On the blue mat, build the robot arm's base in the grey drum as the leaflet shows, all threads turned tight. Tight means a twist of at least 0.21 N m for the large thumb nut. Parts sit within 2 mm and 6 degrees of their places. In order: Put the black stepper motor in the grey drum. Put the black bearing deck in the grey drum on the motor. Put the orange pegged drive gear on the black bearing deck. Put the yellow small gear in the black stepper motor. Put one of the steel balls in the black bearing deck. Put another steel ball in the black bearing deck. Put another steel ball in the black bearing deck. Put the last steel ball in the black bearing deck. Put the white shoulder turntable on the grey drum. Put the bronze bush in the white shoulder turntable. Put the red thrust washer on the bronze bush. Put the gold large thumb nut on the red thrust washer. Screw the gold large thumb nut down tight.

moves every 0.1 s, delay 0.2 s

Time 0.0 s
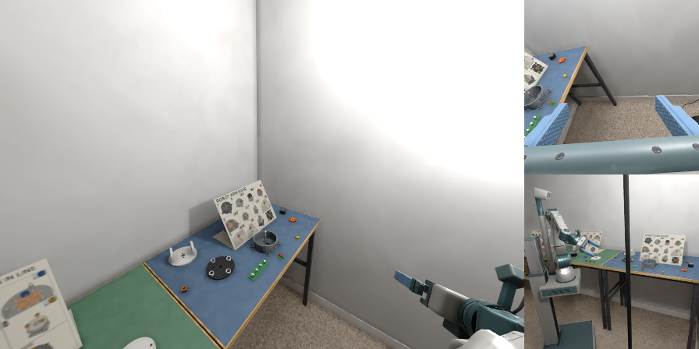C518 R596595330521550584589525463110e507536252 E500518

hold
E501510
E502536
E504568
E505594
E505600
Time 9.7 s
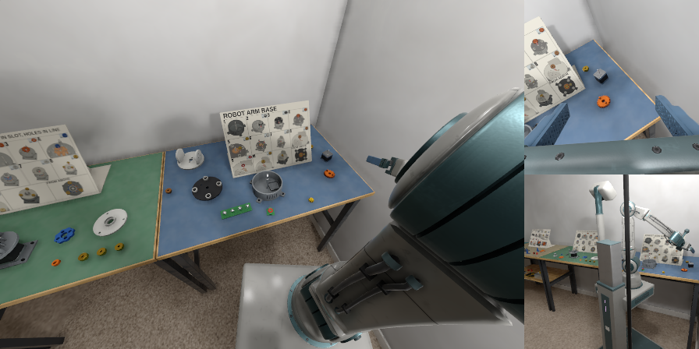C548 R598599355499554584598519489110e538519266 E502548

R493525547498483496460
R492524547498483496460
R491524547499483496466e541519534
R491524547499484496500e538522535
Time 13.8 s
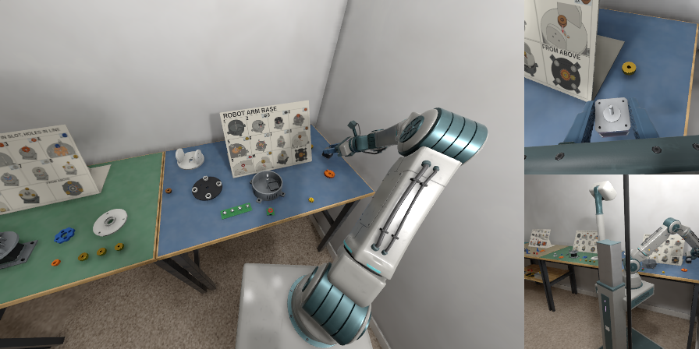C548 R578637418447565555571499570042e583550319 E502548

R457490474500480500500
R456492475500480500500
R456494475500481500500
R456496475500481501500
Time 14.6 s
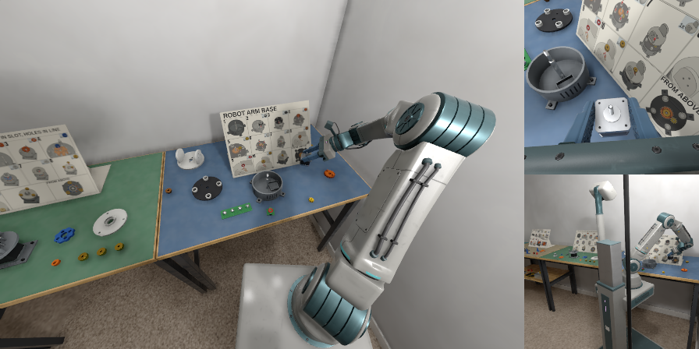C548 R542630396425564517521499598042e573542316 E502548

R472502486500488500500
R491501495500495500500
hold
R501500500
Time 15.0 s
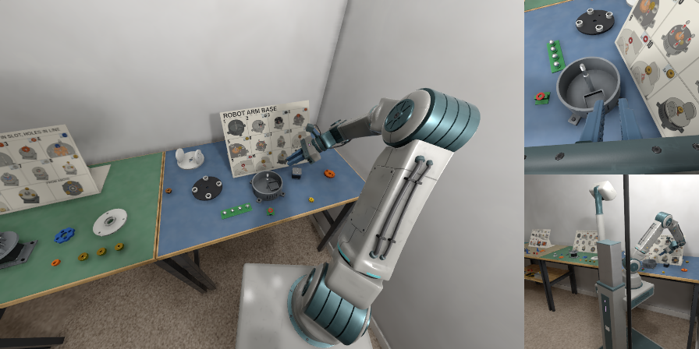C548 R526630387424565498497500600002e569541317 E502548

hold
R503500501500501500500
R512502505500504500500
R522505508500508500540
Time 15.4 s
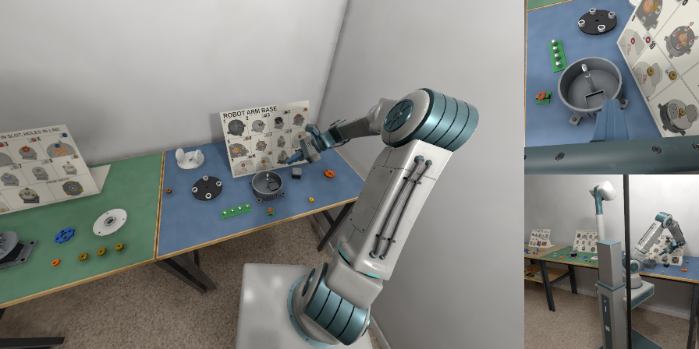C548 R526630387424565497496500600000e569541318 E502548

R532507509500511500540
R535508509500513500540
R531509508500512500520
R522509505500508500500
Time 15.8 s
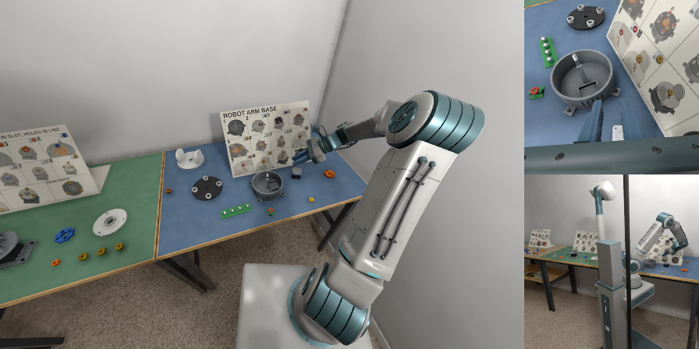C548 R534632390424565505506500600036e572542317 E502548

R511505502500504500500
hold
R500500500
hold
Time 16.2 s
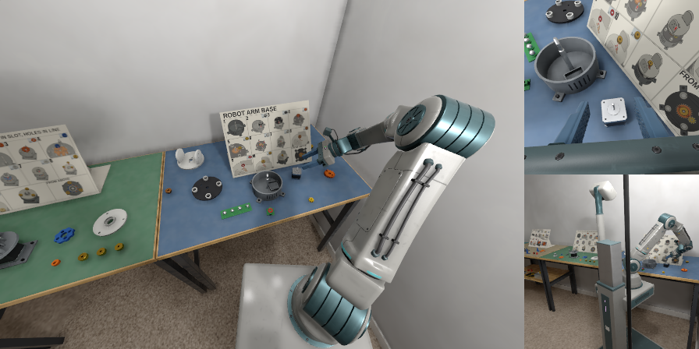C548 R544635392425565515519500598056e576544316 E502548

R498504501
R493514501500498500500
R489523502500496500500
R487528503500496500500
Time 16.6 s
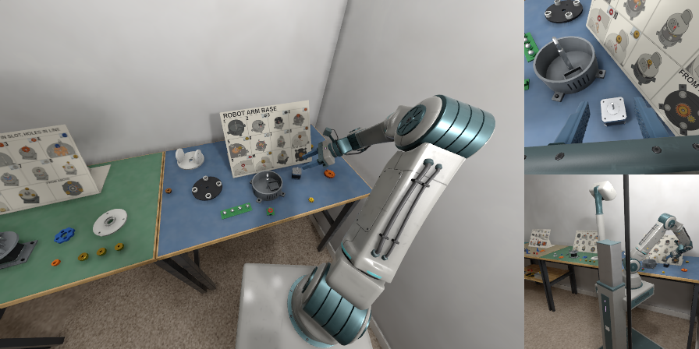C548 R544636392425565515519500598056e576544316 E502548

R487526502501497500500
R490520501501498500500
R494513501
R497507500
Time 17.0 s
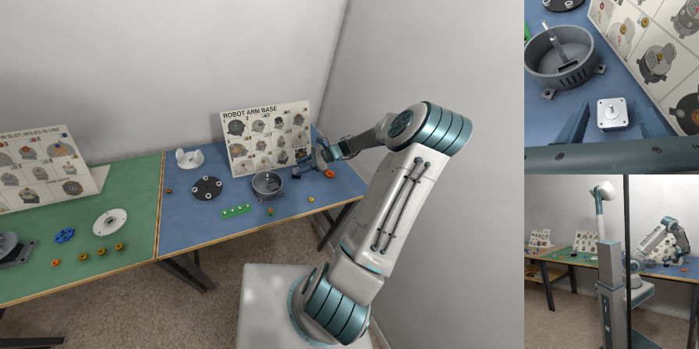C548 R539647393424565511514500599056e577550323 E502548

hold
hold
hold
R500499500500500500460
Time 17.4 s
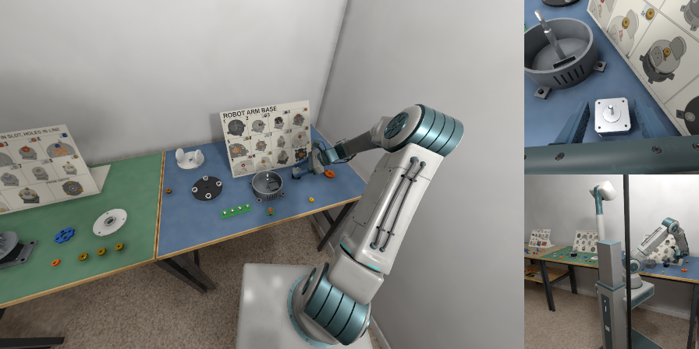C548 R537650393424565511513499599056e578552325 E502548

R500499500500500500460
R500500500500500500460
R500500500500500500490
R499497500500499500490
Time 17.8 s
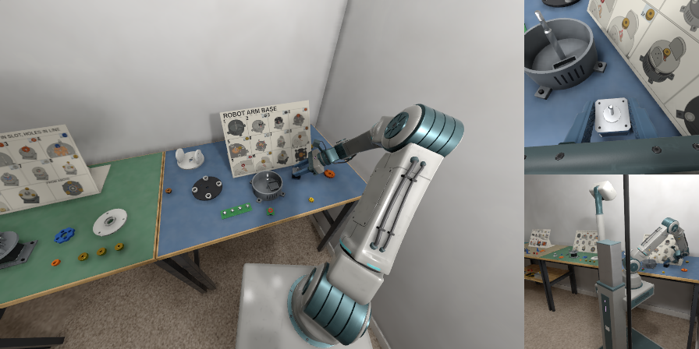C548 R537650393424565511513499599041e578552324 E502548

R498486500500498500490
R494474498500495500500
R487464493500490501500
R478462489500486501500
R470468485500485500500
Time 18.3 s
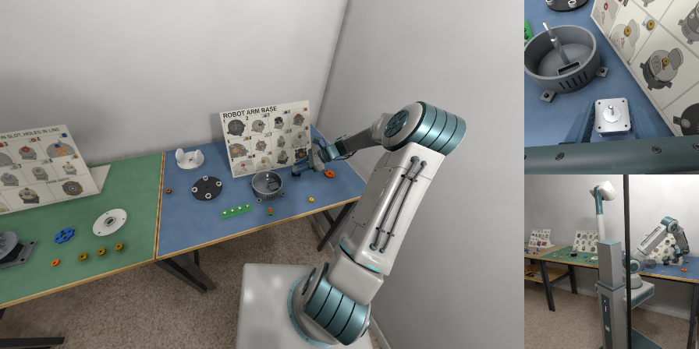C548 R536645393424565508510499600042e576549323 E502548

R464478480500485500500
R461489477499485501500
R463498476499486501500
R471505478500488500500
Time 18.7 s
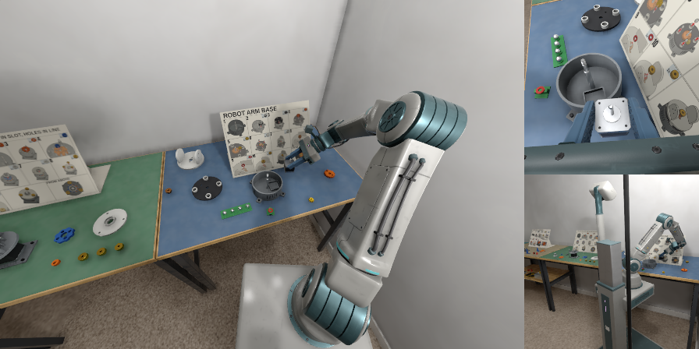C548 R524632387424565492488499599042e568543320 E502548

R481508482500491499500e497500502
R491505491500496500500e501501501
hold
R501499500
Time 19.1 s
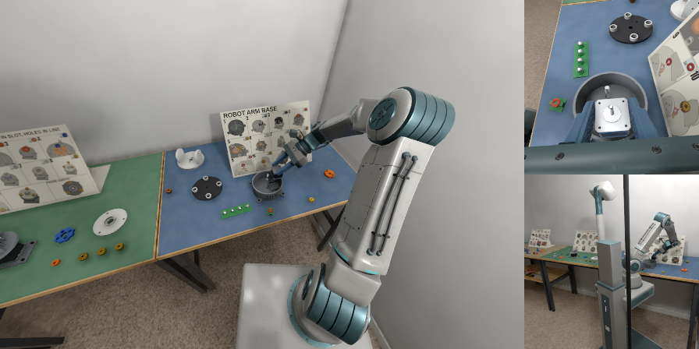C548 R511633377427565478471500596042e564542321 E502548

hold
R500502500
R498512499
R497523498501500501500
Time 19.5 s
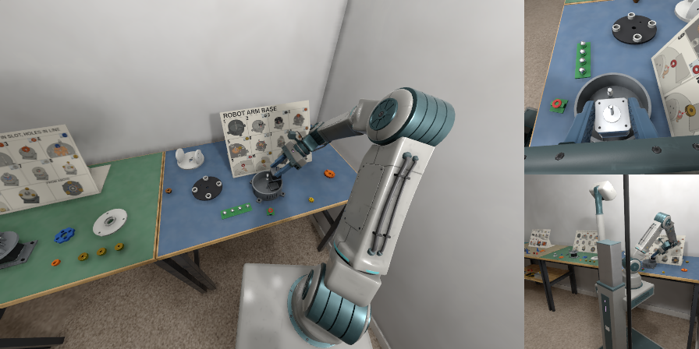C548 R511634377427565477470500595042e564543321 E502548

R499528498
R500526499500500500500
R500515499
R500504500
